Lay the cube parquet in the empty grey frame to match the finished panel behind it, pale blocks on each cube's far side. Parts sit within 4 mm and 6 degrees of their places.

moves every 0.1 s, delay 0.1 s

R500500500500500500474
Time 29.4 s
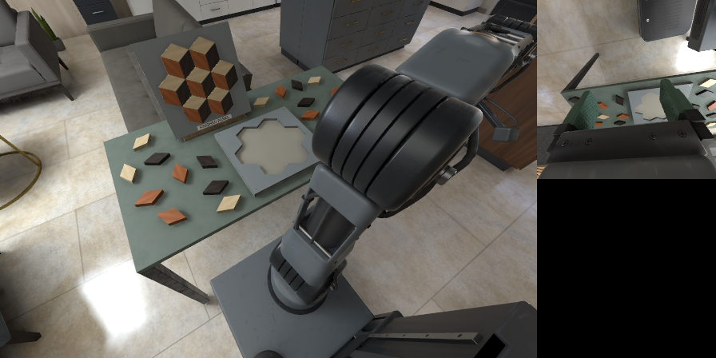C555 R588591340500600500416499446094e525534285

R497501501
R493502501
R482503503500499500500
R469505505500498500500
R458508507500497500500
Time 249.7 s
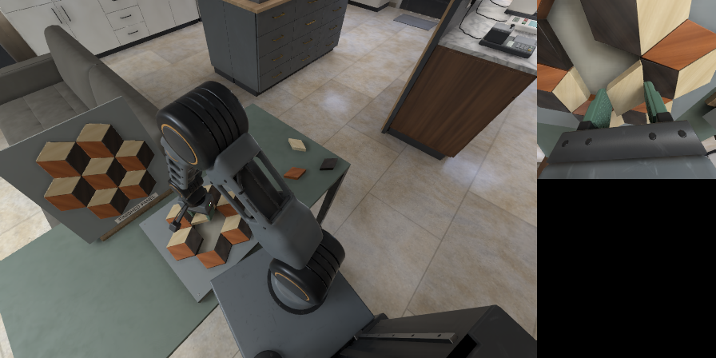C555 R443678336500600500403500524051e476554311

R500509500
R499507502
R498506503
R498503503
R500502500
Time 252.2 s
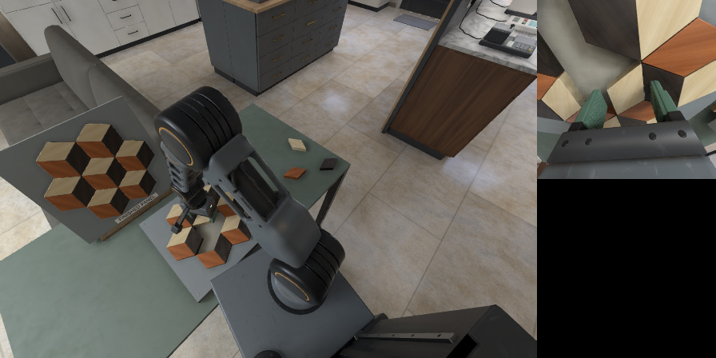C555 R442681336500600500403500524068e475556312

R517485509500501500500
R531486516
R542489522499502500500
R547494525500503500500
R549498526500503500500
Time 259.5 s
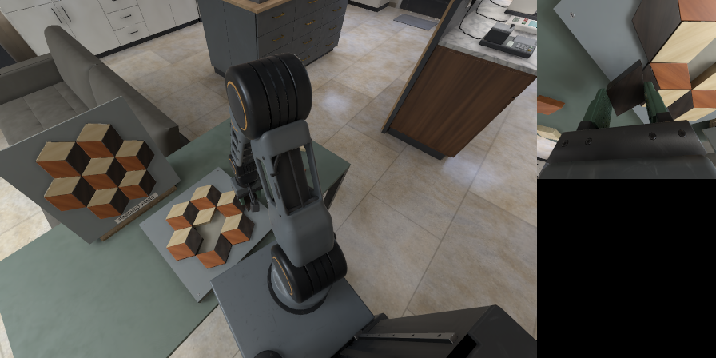C555 R477673347501600499415501448051e496546315

R452505472500485501500
R455506474500485501500
R463506479499488500500
R472506484499491500500
R482506491499494501500
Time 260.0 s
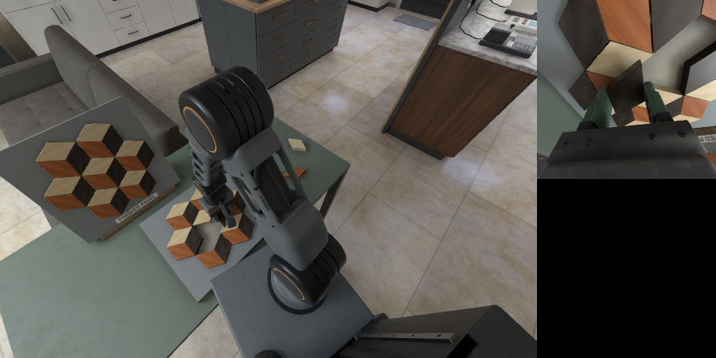C555 R457676335501600499429501429051e484549310

R491504496500497501500
R497502499
hold
hold
hold
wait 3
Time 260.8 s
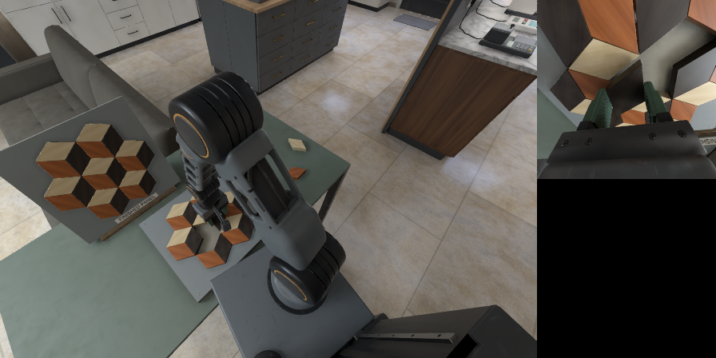C555 R455677334500600499431500428051e482550310

R500502500
R500504500
R500506500
R500506500
R500507500
R500508500
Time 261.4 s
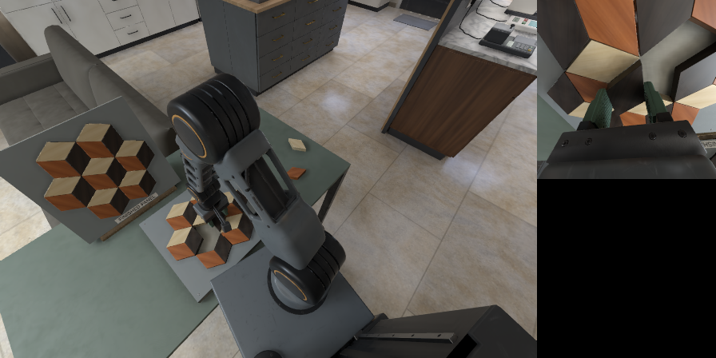C555 R455680333500600499431500428051e480552312

R501507501
R501504503
R500502502
hold
hold
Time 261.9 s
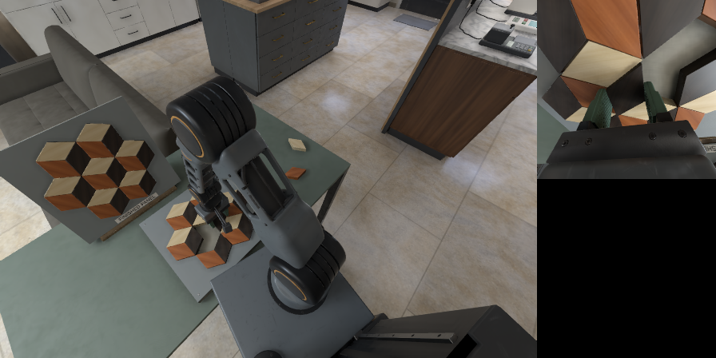C555 R455682334500600499431500428051e479553313

hold
R500500500500500500517
hold
hold
hold
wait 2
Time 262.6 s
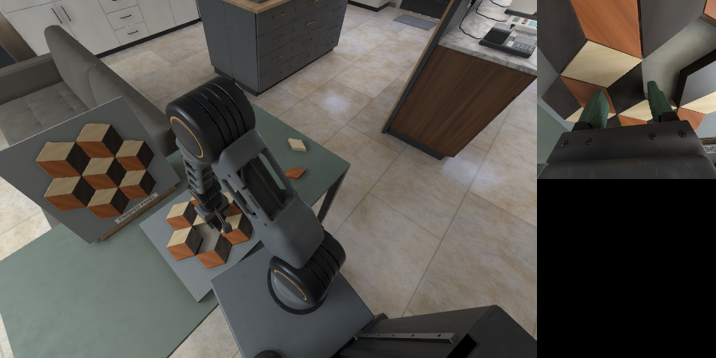C555 R455682334500600499431500428068e479553313

hold
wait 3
R500496500
R502492501
R508488505500498500500
R516485511500497500500
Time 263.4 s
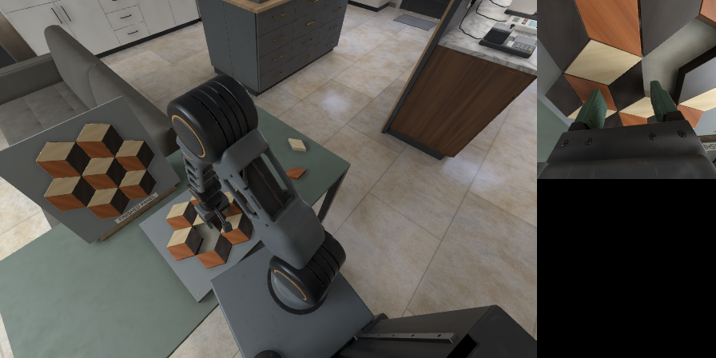C555 R456679335500600500432500427068e481551312

R527486520500494500500
R537489528500492500500
R543495533500491499500
R545498533500491499500
R545500533500490500500
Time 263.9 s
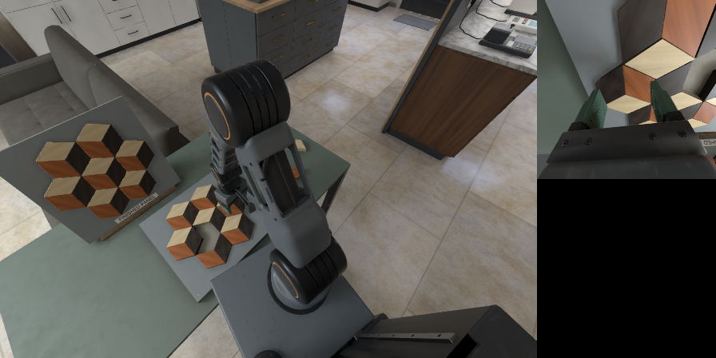C555 R474675348500600499442499418068e494548317

R545500534501490500500
R546501534501490499500
R545501534500490499500
R545500534500490500500
R546500534500491500500
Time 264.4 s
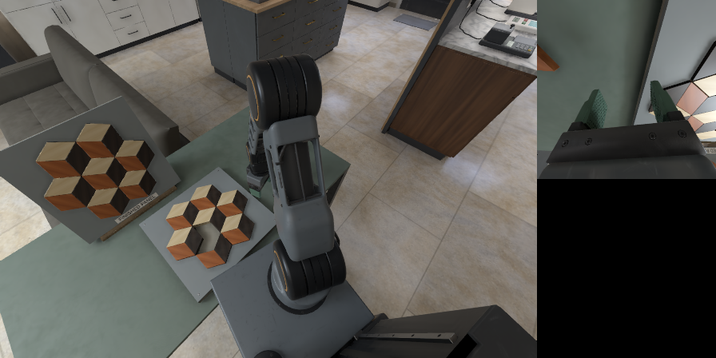C555 R497675366500600499458499409068e507550326

R546503533501491499500
R545506534501490499500
R543509533500490499500
R540511530500491500500
R533513524500493500500
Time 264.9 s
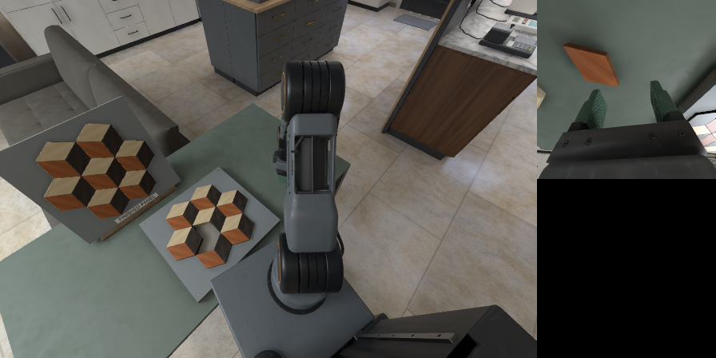C555 R520678382500600499473499404068e519557335

R525513518501495500500
R515510512501497499500
R507507506
hold
R500501501500500500500
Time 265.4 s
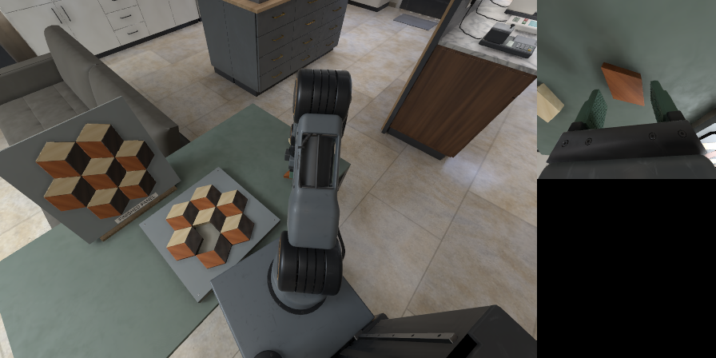C555 R527682388500600500478500402068e523562340

hold
hold
hold
R500505500
R500510500
R500511500
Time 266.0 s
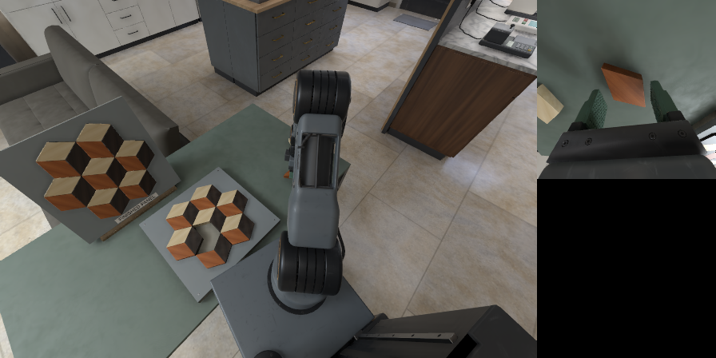C555 R527684388500600500478500402068e523564341

R500507500
hold
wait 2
R500500500500500500480
hold
hold
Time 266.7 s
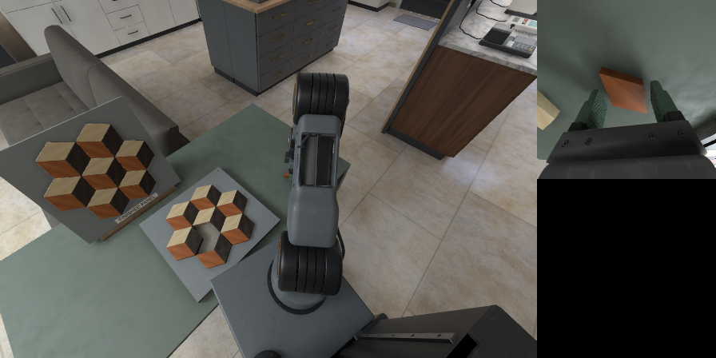C555 R527686388500600500478500402068e523565342

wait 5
R500500500500500500496
hold
hold
hold
hold
R499493500
R498485499
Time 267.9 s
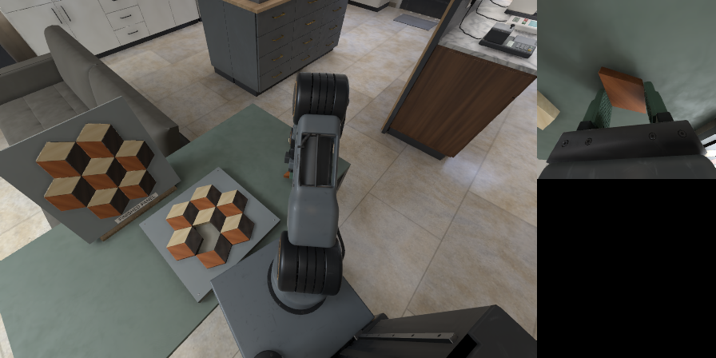C555 R527686388500600500478500402051e523565341

R494476495500501500500
R487473490500502500500
R475475481500505500500
R464481472500507500500
R457489466500508500500
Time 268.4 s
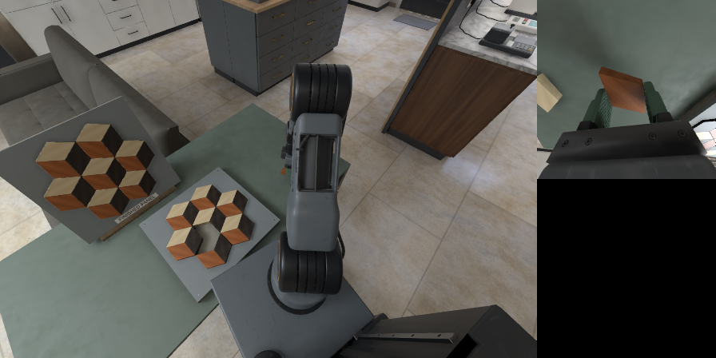C555 R517674380500600500472500404051e518554332

R456496465499508500500
R455500465499508500500
R455501465500508501500
R455500465500509501500
R455500465500509500500
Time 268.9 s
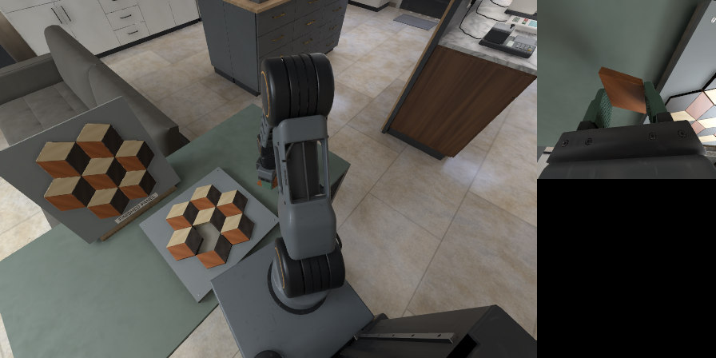C555 R497673364501600500459500409051e506548323

R454500464499509500500
R454501464499508501500
R455500465500508501500
R455500465500509500500
R454501464500509500500
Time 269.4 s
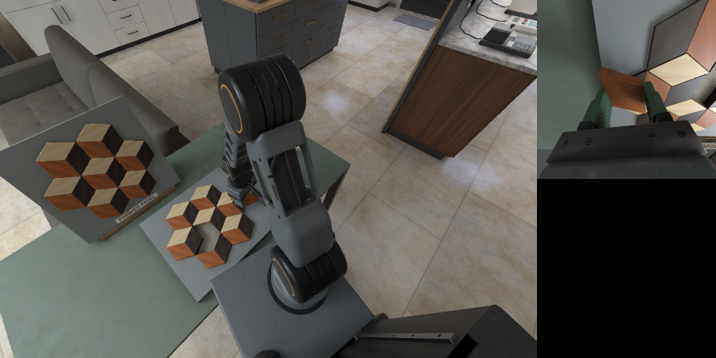C555 R473673346501600500446501416051e493546313

R455503465499509501500
R456505466499508501500
R459507469499507501500
R466508474500506501500
R475508481500505500500
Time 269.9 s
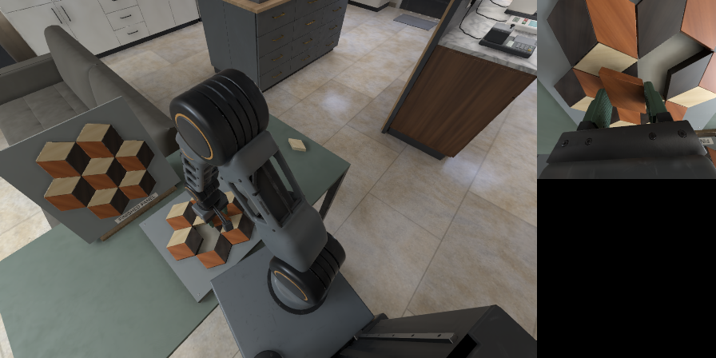C555 R451675327501600500433501426051e481549306

R484506489
R492504495499501500500
R497502498
hold
R500500500
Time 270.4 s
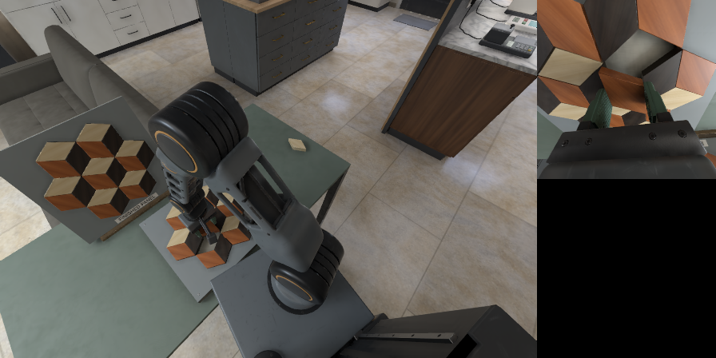C555 R446677324501600499431500427051e477551305

hold
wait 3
R500502500
R500504500
R500506500
R500506500
